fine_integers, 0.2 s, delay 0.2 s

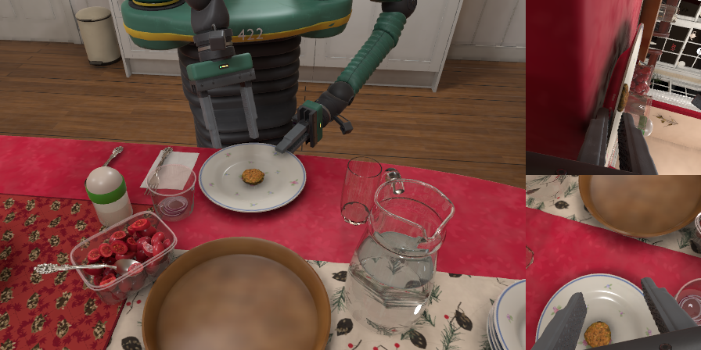R 456 -71 175, 41 12 -90, 26 -97 0, 64. L 315 55 21, 63 -76 -17, 11 -13 99, 14. Camera 1094 -135 616, -75 14 -64, 18 98 0
45599,-7094,17543,-29798,-3930,-6723,6393,31532,5538,2052,16650,5997,5059,1359

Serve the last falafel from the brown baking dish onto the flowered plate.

45583,-7084,17562,-29798,-3930,-6724,6393,29294,9072,3940,16647,5985,5057,1360
